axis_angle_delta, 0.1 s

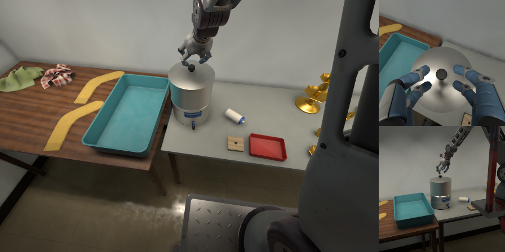R 819 265 363, 50 22 -84, 41 -91 0, 45, tips 18 -31 147, 18 30 146, -18 30 146, -18 -30 146. Base. Camera 227 200 729, 57 8 -82, 13 -99 0

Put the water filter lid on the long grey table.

position: 1.0 0.6 -2.1; rotation: 0.46 -0.88 -0.07 0.1; gripper: 4.5; thumb: 0.0 0.1 -0.1; index: 0.0 -0.1 0.1; middle: 0.0 -0.1 0.1; ring: 0.0 0.1 0.1
base: 0.0 0.0 0.0
